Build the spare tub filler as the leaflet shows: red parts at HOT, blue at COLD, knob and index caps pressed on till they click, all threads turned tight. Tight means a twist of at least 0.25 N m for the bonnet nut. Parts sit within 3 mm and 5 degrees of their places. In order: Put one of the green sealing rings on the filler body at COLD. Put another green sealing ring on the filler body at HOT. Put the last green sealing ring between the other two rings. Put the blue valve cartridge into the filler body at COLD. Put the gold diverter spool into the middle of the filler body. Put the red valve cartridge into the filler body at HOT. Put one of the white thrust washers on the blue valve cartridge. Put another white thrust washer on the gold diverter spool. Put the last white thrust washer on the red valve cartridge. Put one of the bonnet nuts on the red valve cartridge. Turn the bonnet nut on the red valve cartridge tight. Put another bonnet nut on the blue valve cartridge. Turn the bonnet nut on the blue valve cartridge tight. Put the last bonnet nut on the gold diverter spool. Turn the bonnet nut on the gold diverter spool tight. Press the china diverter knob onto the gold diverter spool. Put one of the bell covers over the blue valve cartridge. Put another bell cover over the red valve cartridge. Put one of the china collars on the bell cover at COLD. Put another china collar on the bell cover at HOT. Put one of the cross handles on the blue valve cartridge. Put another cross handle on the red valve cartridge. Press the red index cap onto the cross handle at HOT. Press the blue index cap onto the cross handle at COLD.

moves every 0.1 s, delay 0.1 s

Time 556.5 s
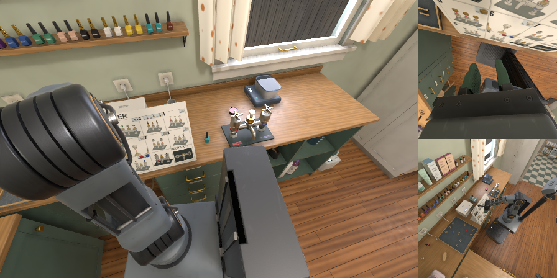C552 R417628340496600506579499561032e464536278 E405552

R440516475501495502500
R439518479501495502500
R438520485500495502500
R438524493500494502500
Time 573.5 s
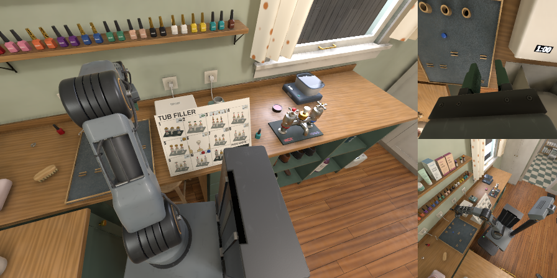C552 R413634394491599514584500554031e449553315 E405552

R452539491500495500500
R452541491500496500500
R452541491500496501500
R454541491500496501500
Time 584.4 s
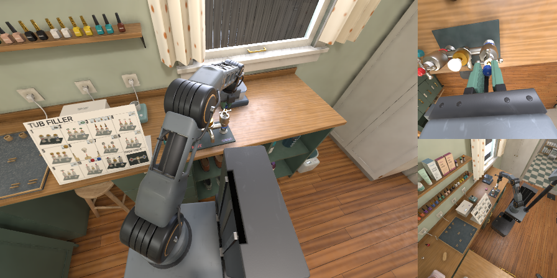C552 R524637406495599515595500531018e493563324 E405552

R500508500
R500506500
R500506500
hold
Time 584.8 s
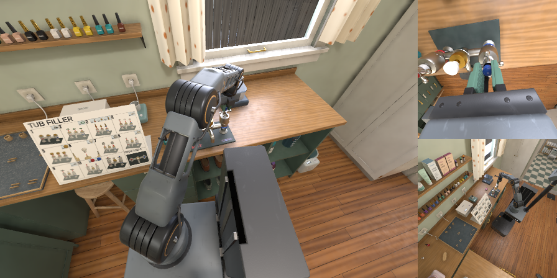C552 R524640406495599515595500531018e494564325 E405552

hold
hold
R500503500
R499506500
R499507500
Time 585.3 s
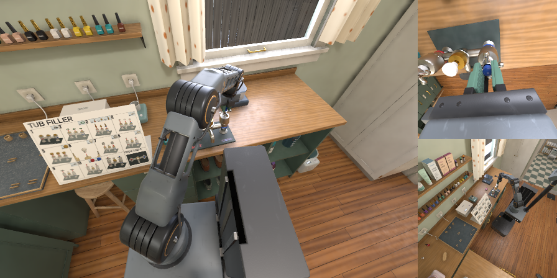C552 R524641406495599515595500531018e494565325 E405552

R499508500
R499508499
R499508499
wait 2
R499505499
R499502499
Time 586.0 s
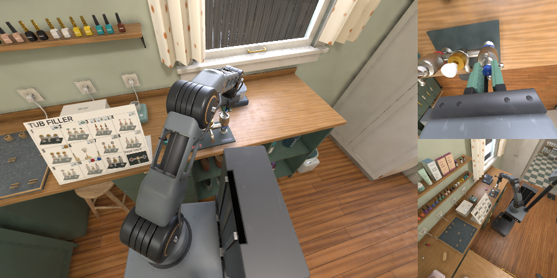C552 R524642407495599516595500531018e494565326 E405552

R499499499
R499497499
hold
hold
R499498499
R499500499500500500513
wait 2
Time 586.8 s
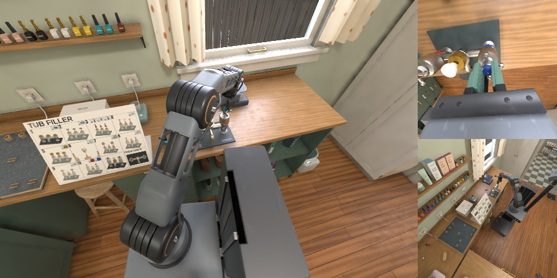C552 R524642406495599516595500531018e494565325 E405552

hold
hold
hold
hold
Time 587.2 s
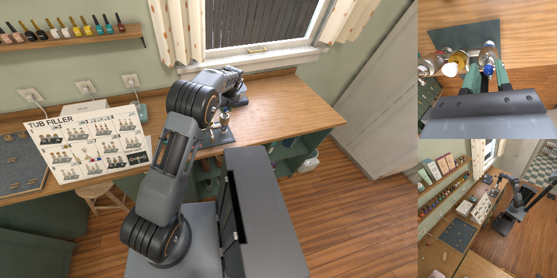C552 R524642406495599515595500531031e494565325 E405552

hold
hold
hold
R501500500
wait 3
R500490500
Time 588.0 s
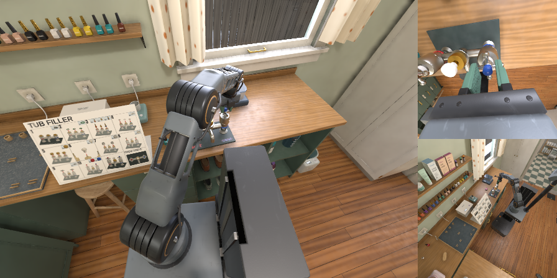C552 R524642406495599515595500531031e494565325 E405552

R499478499500500500540
R497467493500500500540
R495462487500500500540
R491464477500500500540
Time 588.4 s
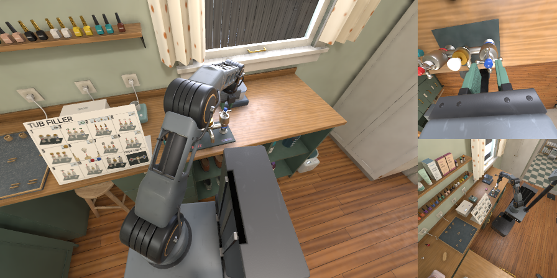C552 R524634405495599515595500531032e493561323 E405552

R488470470500500500540
R486477466500500500540
R487482466500500501535
R490488474
